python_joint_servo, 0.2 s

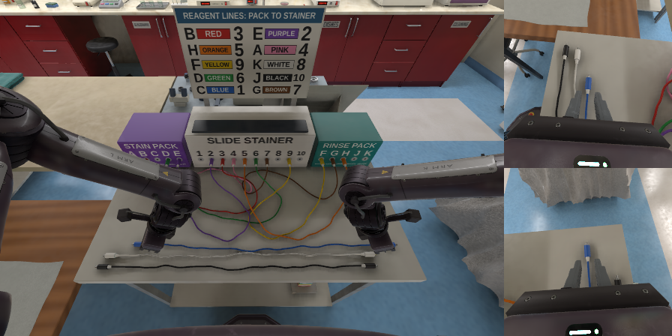R joints 95 45 -134 110 -83 -24 70, 371 -380 46, 0 -57 -82, -100 -1 0, 24. L joints 99 25 -139 110 -80 -12 84, 374 304 46, 0 58 -82, 100 0 0, 24. Torso joints 816. Base. Head 0 50. Camera 133 -1 662, 64 0 -77, 0 -100 0
right.servo_j([1.665, 0.782, -2.338, 1.919, -1.457, -0.426, 1.220])
right.gripper.move(0.024)
left.servo_j([1.721, 0.440, -2.423, 1.913, -1.392, -0.211, 1.470])
left.gripper.move(0.024)
torso.move(0.816)
base.move(0.000, 0.000, 0.000)
head.move(-0.001, 0.874)

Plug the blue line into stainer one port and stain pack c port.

right.servo_j([1.661, 0.817, -2.352, 1.897, -1.428, -0.445, 1.172])
left.servo_j([1.719, 0.472, -2.447, 1.907, -1.370, -0.238, 1.438])
head.move(0.001, 0.873)
